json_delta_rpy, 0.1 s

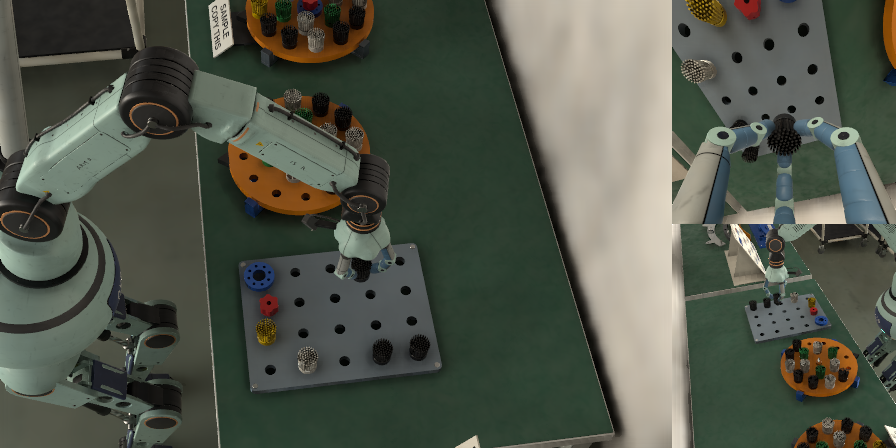R 505 -117 148, 2 0 -100, 76 65 1, 27, tips 0 -20 146, 18 11 146, -20 13 146. Base. Camera 310 -954 1649, 9 52 -85, 99 -13 3

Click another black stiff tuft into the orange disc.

{"arm": {"position": {"x": -9.6, "y": 21.5, "z": 0.5}, "rotation": {"roll": -0.1, "pitch": 0.3, "yaw": -1.4}, "grip": 0.09, "middle": {"middle_x": 0.0, "middle_y": -0.1, "middle_z": 1.0}}}
